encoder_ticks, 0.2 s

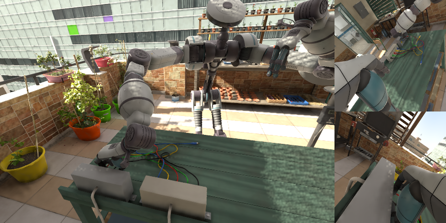R joints 120 50 -125 63 -111 92 -50, 763 -694 51, -5 -17 -98, -40 -90 18, 11, tips 23 37 133, 26 80 135, 8 56 85. L joints 101 42 -44 121 87 -92 18, 588 73 392, -1 1 -100, -58 82 1, 119, tips 22 14 152, 30 -130 154, 6 -130 154. Torso joints 467. Base. Camera 1233 -474 568, -88 6 -47, 9 100 -4
3417,2622,628,2765,781,3100,1476,11,23,37,133,26,80,135,8,56,85,3194,2527,1546,3421,3039,999,2256,119,22,14,152,30,-130,154,6,-130,154,467,0,0,2048

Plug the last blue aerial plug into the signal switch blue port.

3451,2644,628,2813,770,3123,1475,10,24,37,133,26,80,135,8,55,91,3194,2528,1546,3422,3039,999,2257,119,22,14,152,30,-130,154,6,-130,154,467,0,0,2048
